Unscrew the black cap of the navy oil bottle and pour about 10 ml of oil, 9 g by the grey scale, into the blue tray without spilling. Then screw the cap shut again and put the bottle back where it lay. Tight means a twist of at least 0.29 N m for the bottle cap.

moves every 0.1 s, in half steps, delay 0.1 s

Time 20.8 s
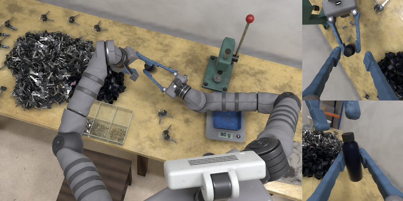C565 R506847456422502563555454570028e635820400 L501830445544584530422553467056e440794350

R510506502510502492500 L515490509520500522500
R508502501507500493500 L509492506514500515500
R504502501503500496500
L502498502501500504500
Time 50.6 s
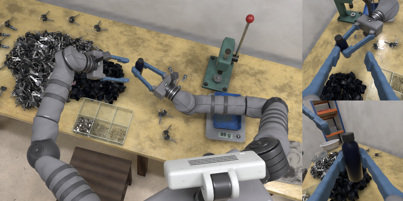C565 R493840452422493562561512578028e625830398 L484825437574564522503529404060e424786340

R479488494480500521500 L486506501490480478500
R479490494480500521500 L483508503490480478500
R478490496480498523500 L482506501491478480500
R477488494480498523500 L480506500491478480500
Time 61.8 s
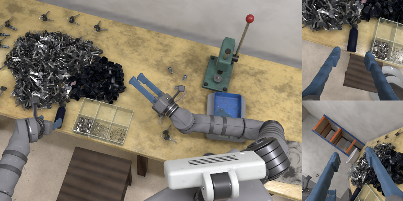C565 R493836436426484565538570560062e624844381 L409858397507587549599500485058e396785284

hold
hold
hold
hold
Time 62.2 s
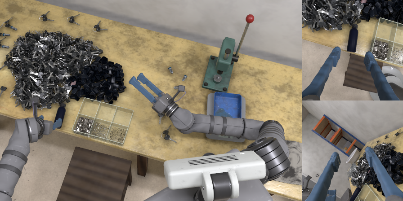C565 R493836436426484565538570560062e624844381 L409858397507587549599500485058e396785284

hold
hold
hold
hold
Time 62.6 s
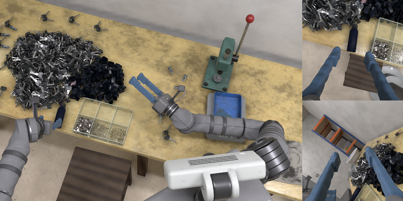C565 R493836436426484565538570560062e624844381 L409858397507587549599500485058e396785284

hold
hold
hold
hold
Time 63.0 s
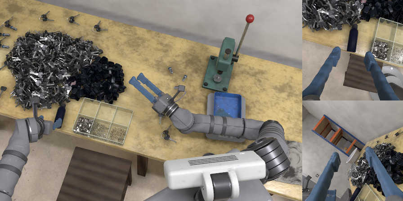C565 R493836436426484565538570560062e624844381 L409858397507587549599500485058e396785284

done
